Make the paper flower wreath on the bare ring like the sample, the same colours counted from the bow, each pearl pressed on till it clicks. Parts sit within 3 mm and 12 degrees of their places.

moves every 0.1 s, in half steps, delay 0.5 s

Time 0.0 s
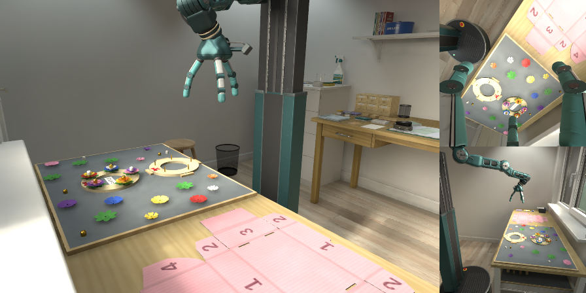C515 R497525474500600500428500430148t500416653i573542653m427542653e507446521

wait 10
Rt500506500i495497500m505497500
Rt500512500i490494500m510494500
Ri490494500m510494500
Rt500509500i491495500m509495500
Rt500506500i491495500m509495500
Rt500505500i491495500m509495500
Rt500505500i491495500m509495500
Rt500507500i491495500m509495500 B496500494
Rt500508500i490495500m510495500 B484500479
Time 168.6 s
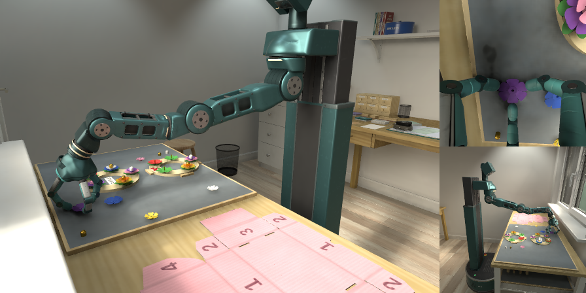C515 R407599445500600500599500517046t500468637i527516637m473516638e482543480

R500492500
R500488500t500502500i498499500m502499500
R500490500
hold
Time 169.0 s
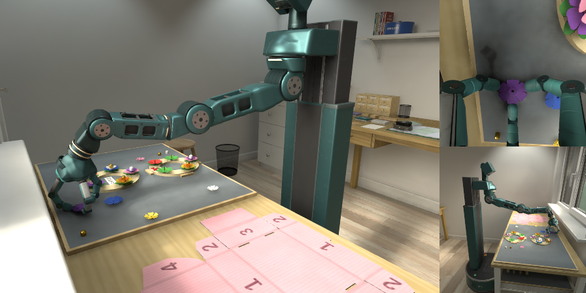C515 R407599444500600500598500518046t500468638i527515637m473516637e482543480

Rt500501499
Rm502499499
hold
R501492498e500490500
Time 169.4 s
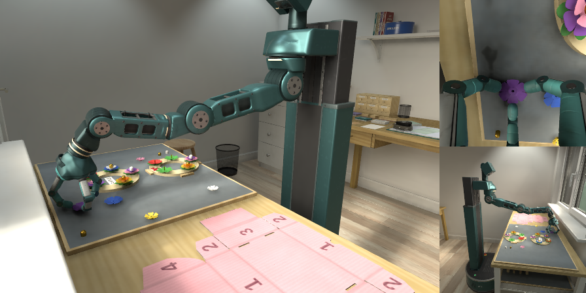C515 R407597445500600500598500518043t500470637i526515636m474515636e482543480

R501478498e500476500
R500462500e500464500
R502450501e500460500
R500446500e500458500
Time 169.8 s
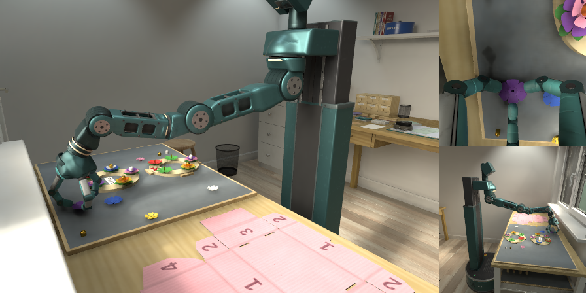C515 R407597445500600500598500518042t500471637i525515636m475515637e482543480

R500458500e500462500
R500464500e500462500
R500464500e500462500
R500464500e500462500
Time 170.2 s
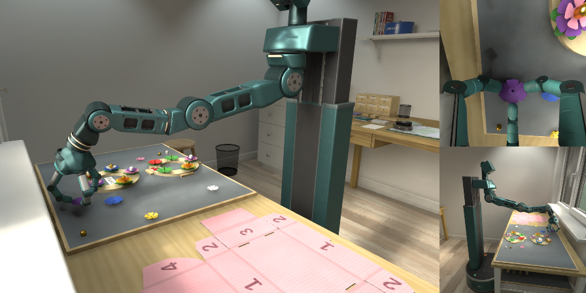C515 R407593444500600500598500518042t500471636i525515636m475515636e482538480

R500462500e500462500
R500464500e500464500
R500464500e500466500
R500468500e500466500
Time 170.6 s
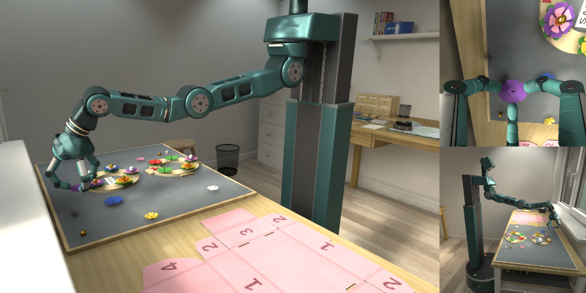C515 R407583445500600500598500518042t500471636i525515636m475515636e482530480

R500470500e500468500
R500480500e502470501
Re501482503
hold
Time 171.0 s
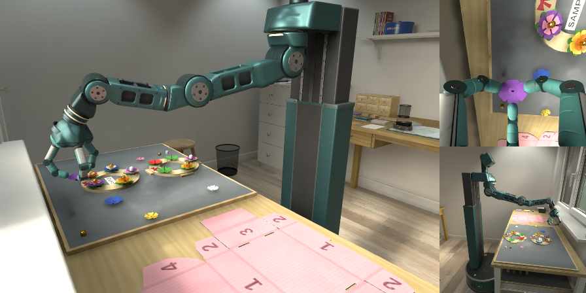C515 R407575444500600500598500518042t500471636i525515636m475515636e482522480

hold
hold
hold
R511504518500506500500
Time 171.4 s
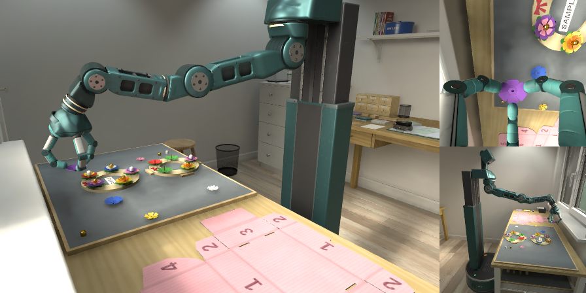C515 R407569444500600500598500518042t500471636i525515636m475515636e482516480

R524510537500514500500
R540518561500520500500
R548518574500524500500
R557522585501528498500
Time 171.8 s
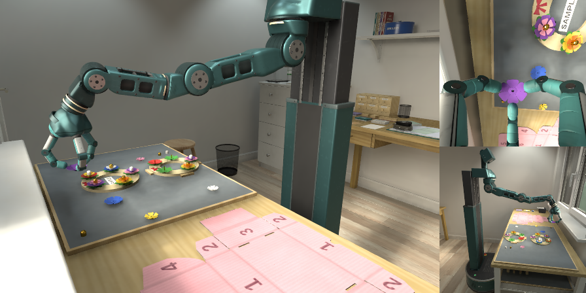C515 R407570444500600500598500518042t500471636i525515636m475515636e482515480

R562524591501530498500
R563524595501530498500
R562526597501532498500
R563526595501532498500
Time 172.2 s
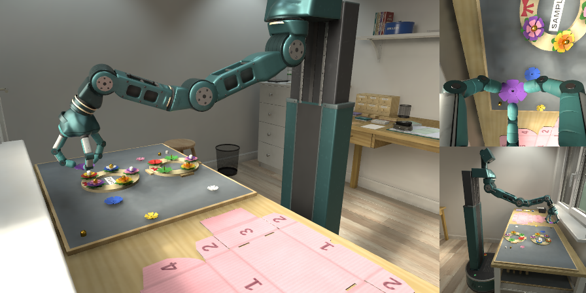C515 R411571451499600499600501510042t500471636i525515636m475515636e485530484

R563526595503532499500
R563526595503532499500
R563526595501532498500
R563526595501532498500
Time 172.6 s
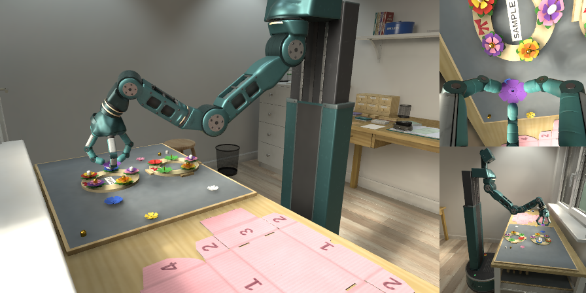C515 R424576469499600499599501489042t500471636i525515636m475515636e494549493

R561524594501532498500
R552520581503528499500
R540516561503520499500
R523510534501512498500
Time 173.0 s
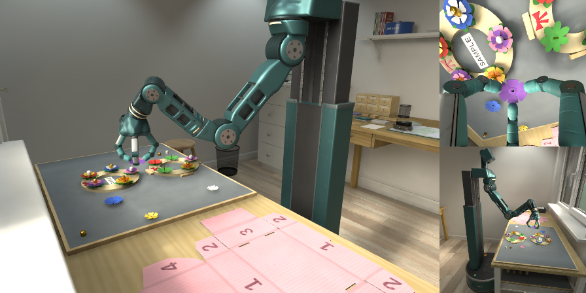C515 R437581489499600499594501467042t500471636i525515636m475515636e504562502

R508504513501504498500
hold
hold
R496506501
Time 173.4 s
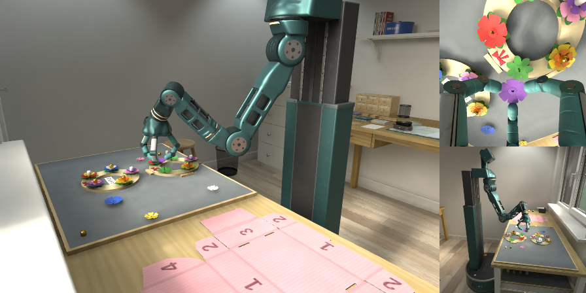C515 R449586508499600499585500447042t500471636i525515636m475515636e514570511

R494512500
R496516501
R498514499
R500514500
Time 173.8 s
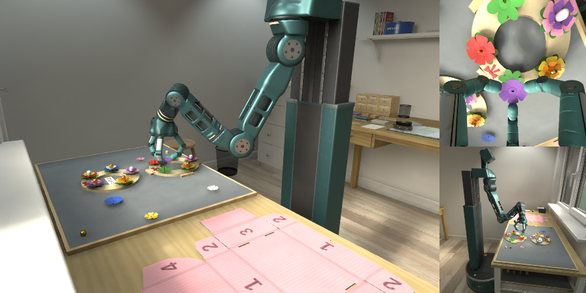C515 R452587512500600500582500443042t500471636i525515636m475515636e517571513

R500516500
R502522501
R502524501
R500516500
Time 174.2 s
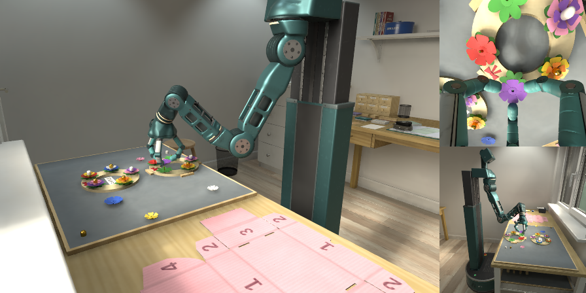C515 R451589512500600500582500443042t500471636i525515636m475515636e517572513

hold
hold
hold
Rt500501500m501499499
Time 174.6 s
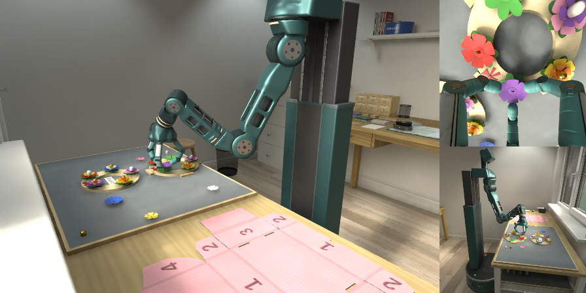C515 R451593512500600500582500443042t500471636i525515636m475515636e519573514

Rt500500501i499500500m501500500
Rt500499500i501501500m499501500
Rt500498500i502501500m498501500
Rt500497500i503502501m497502501
Rt500496503i504502503m496502503
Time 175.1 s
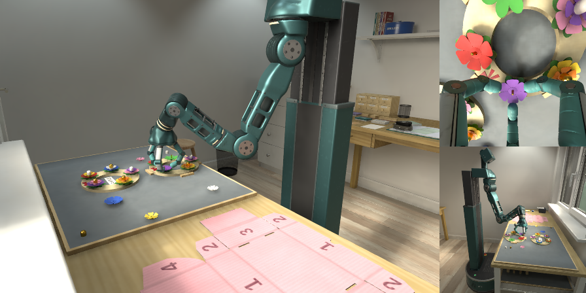C515 R451595512500600500582500443042t500471636i525515636m475515636e520573514

Rt500497502
hold
R497490495
R493476487500496500500
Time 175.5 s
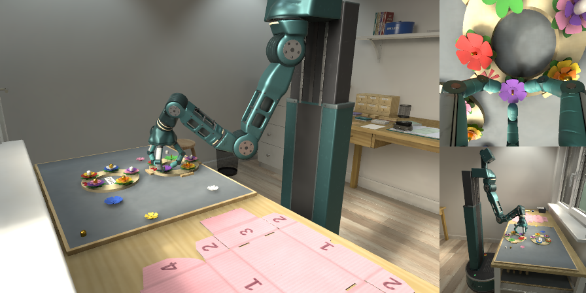C515 R451595512500600500582500443044t500469637i526515636m474515636e520573514

R484470466500486500500
R471476439500476500500
R461486417500468500500
R456490405500464500500
